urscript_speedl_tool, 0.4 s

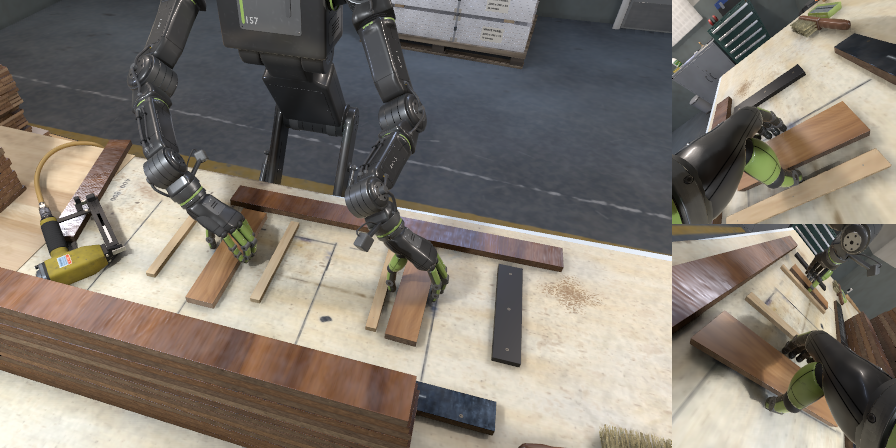R -226 769 749, 2 100 -9, 96 -5 -28, 75, tips 15 2 124, 21 92 126, 4 92 125, -12 92 122, -27 92 108. L 158 768 628, 1 99 -13, -96 5 27, 67, tips 15 -6 124, 21 -88 125, 4 -88 125, -12 -90 122, -28 -91 109. Camera 785, 0 68 73, 100 0 0

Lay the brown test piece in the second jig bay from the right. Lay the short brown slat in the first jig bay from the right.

speedl(in_tool([0.000, 0.000, 0.000, 0.00, 0.00, 0.00]), a=5) # right
rq_move(111) # right
set_thumb([0.001, 0.024, 0.000]) # right
set_index([0.000, -0.029, 0.000]) # right
set_middle([0.000, -0.031, 0.000]) # right
set_ring([0.000, -0.030, 0.000]) # right
set_little([-0.001, -0.031, 0.003]) # right
speedl(in_tool([0.000, 0.000, 0.000, 0.00, 0.00, 0.00]), a=5) # left
rq_move(95) # left
set_thumb([-0.001, -0.025, -0.001]) # left
set_index([0.000, 0.012, 0.000]) # left
set_middle([0.000, 0.007, 0.000]) # left
set_ring([0.000, 0.015, 0.000]) # left
set_little([0.000, 0.014, 0.002]) # left
